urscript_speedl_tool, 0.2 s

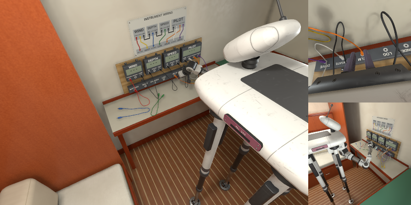R 142 799 1142, -26 78 57, -91 0 -42, 25. Base. Camera 1705, -7 68 73, 99 11 0

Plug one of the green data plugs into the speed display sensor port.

speedl(in_tool([0.179, 0.006, -0.144, 0.01, 0.01, 0.01]), a=5)
rq_move(198)
set_base([0.000, 0.000, 0.00])
